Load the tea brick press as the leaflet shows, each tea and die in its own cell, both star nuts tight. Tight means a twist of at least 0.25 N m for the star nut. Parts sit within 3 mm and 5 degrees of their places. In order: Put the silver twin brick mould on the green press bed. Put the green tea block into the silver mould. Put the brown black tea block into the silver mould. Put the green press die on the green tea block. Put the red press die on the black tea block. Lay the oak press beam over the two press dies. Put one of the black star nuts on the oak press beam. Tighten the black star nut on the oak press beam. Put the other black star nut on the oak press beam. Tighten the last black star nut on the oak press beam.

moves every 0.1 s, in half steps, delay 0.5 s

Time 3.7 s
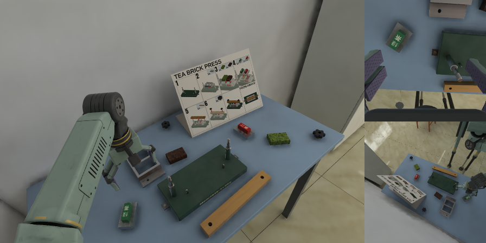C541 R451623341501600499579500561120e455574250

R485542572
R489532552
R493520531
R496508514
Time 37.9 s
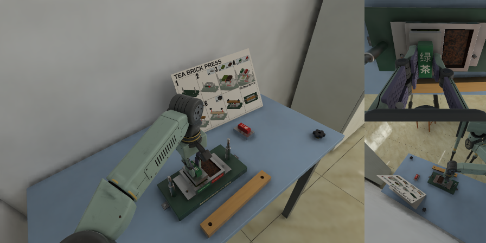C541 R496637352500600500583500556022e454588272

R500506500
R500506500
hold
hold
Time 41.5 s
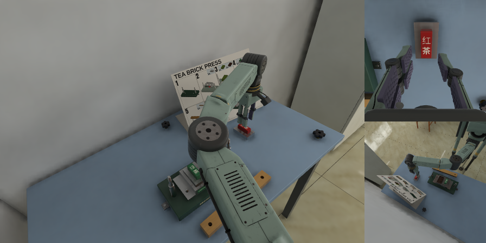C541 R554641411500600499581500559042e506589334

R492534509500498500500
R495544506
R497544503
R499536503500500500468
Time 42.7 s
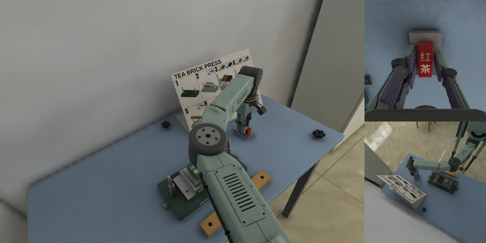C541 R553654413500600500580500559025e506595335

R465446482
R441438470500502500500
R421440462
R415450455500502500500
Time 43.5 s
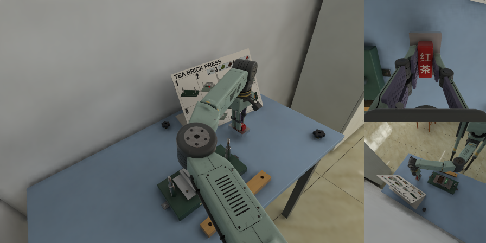C541 R544643408500600500581500559022e499590331

R428484428
R437488419500502500500
R453494410
R468502403497502499500
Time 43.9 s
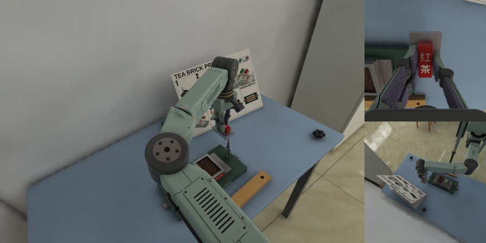C541 R525635397500600500582500558022e484585320

R487508405
R499514416497502499500
R506516444
R505516469
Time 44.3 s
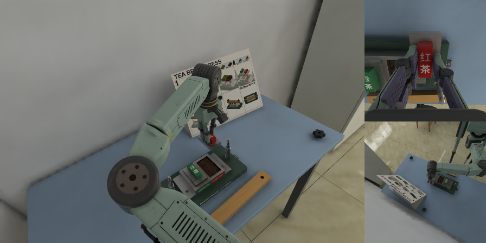C541 R510633381499600501582500557022e469583304

R505510488498500501500
hold
hold
hold
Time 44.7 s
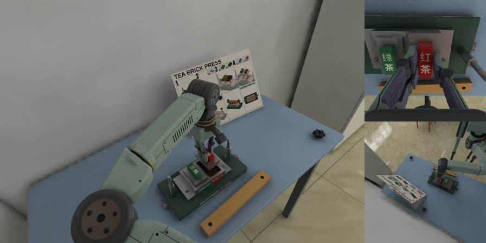C541 R507635362500600501583500556022e460584287

R498500501
R498504501
R498506501
R501508502
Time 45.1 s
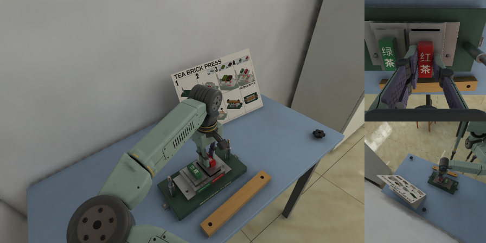C541 R508637360500600500583500556022e458585285

R500510500
R502510499
R500508500
R500506500
R500504500
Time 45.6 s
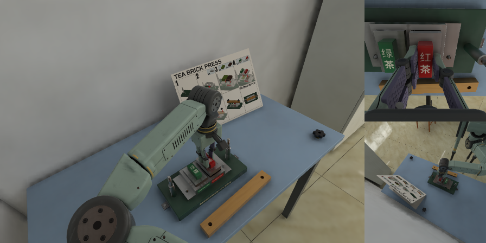C541 R508638360500600500583500556022e458585285

hold
hold
R500500500500500500514
hold
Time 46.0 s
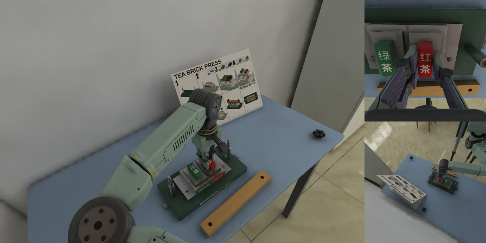C541 R508640360500600500583500556022e458586285

hold
hold
hold
hold
hold
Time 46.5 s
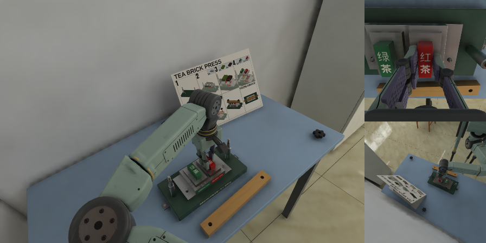C541 R508641360500600500583500556022e458587285

hold
R500482500
R501462497500496500525
R512450484500472500500
R522448468500444500500
R527462460500432500500
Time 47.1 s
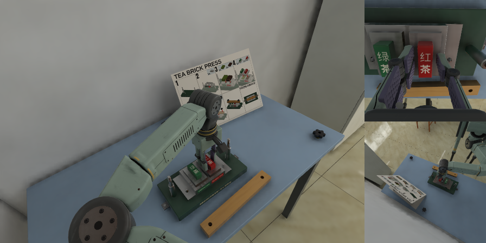C541 R508641360500600500583500556036e458587285

R530478455499432498500
R533492452499430498500
R531504453500430500500e496492480
R531514453500428500500e495500485
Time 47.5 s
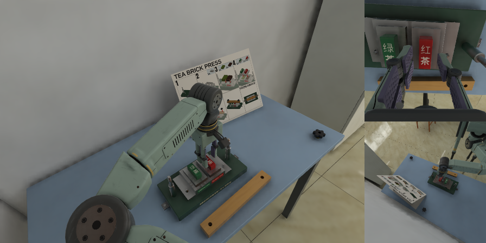C541 R509634359500600500578500563043e459583284

R531524453499428498500e492510488
R529528453499430498500e493514490
R529534453499428498500e496504487
R525536459499434498500e495510491
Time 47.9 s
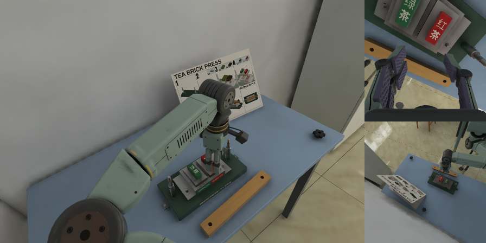C541 R515628349500600500537500593061e460574278

R522534464499442498500e494522500
R517528474499456498500e496516501
R510518484498472501500e501500502
R504508492498488501500
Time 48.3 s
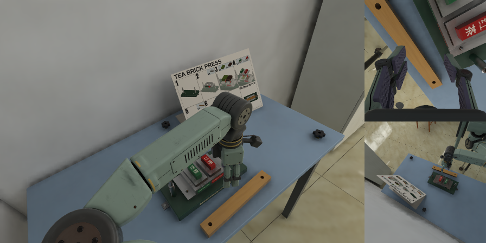C541 R522633339500600500485499599061e458576275

hold
hold
hold
R503510503
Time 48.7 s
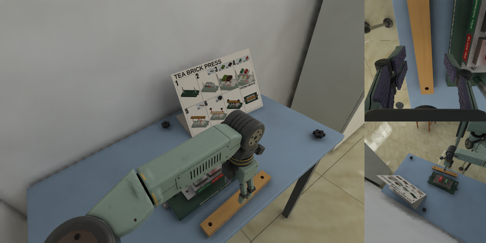C541 R527640331500600500445500584061e457578274

R506522505
R508534506
R508544506
R506548505
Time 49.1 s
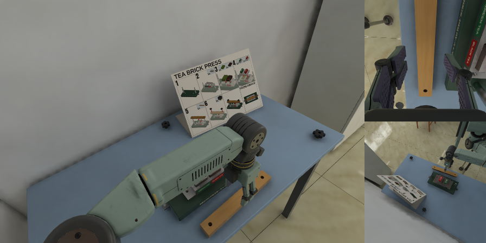C541 R527641330500600500441500580061e457578274

R503548501
R502542499
R500534500502500499466
R500524500
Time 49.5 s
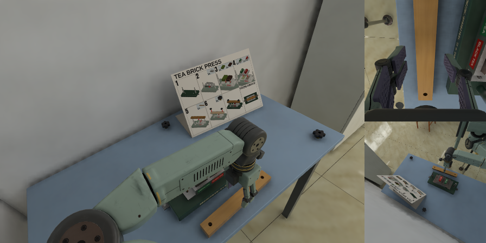C541 R529647331500600499441500580061e457579276

R500514500
R500506500
hold
hold
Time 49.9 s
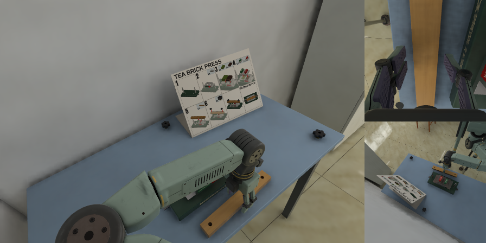C541 R529656332500600499441500581061e457583279

R500482500
R496458501
R488428508
R480410517
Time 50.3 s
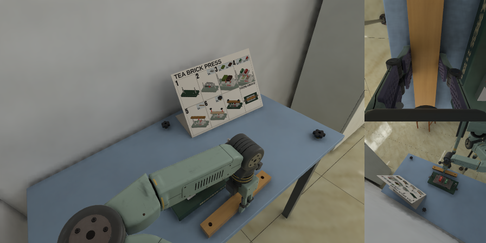C541 R529659332500600500441500581040e456585279

R474400523500502500500
R467402527
R458404534498504501500
R452416540
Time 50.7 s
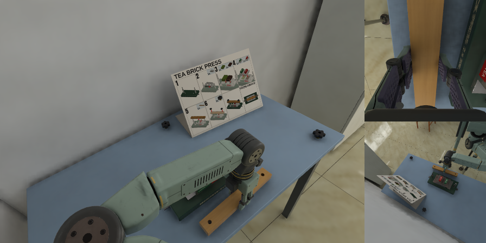C541 R529653332500600500441500581040e457583278

R441428552500502500500
R433444561503502501500
R433474561501504502500
R439500559501504502500
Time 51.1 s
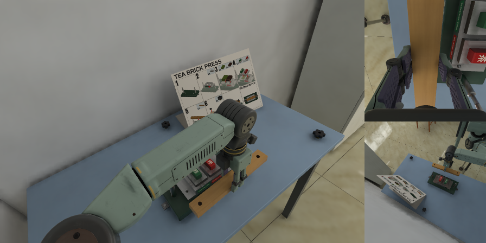C541 R522632337501600500442500581040e458576273

R458518540
R479522519
R494514506
hold
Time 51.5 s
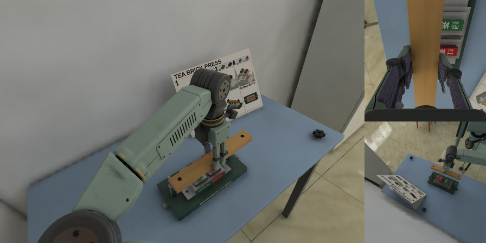C541 R510618348501600500444501583040e459572274

hold
hold
hold
R500502500
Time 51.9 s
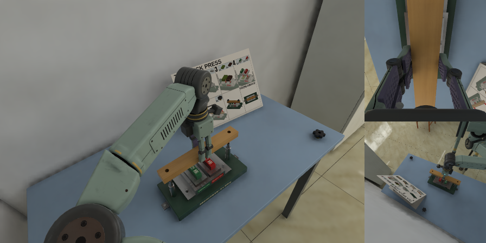C541 R502621355500600500445500583040e459575277

R500506500
R500510500
R500510500
R500510500
R500510500
R500510500
